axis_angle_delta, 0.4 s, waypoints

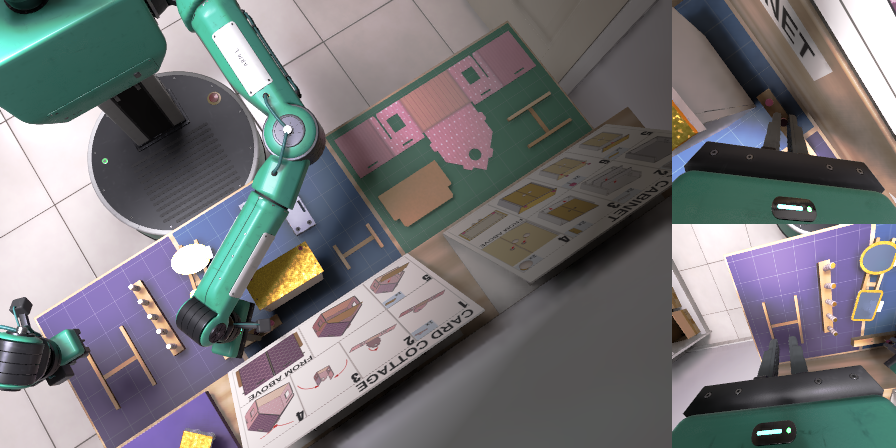R 585 -293 196, -1 0 -100, 0 100 0, 15. L 713 -2 50, 25 24 -94, 71 -70 1, 10. Base. Camera 821 137 1288, -17 10 -98, 53 85 0

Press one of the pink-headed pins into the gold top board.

right position: 0.0 0.0 0.0
left position: -2.8 -0.2 10.3; rotation: -0.89 0.44 0.05 0.1; gripper: 0.0
base: 0.0 0.0 0.0
